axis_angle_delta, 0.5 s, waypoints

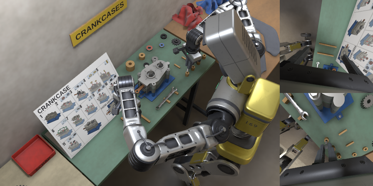R 310 -205 90, 0 0 -100, 83 -55 0, 12. L 407 247 192, 0 0 -100, 98 -19 0, 110. Base. Camera 40 769 1282, 28 -48 -83, -87 -50 0

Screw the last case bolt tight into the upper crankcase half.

right position: 2.2 5.0 4.1; rotation: -0.01 0.01 1.00 41.7; gripper: 0.7
left position: 0.0 0.0 0.0
base: 0.0 0.0 0.0
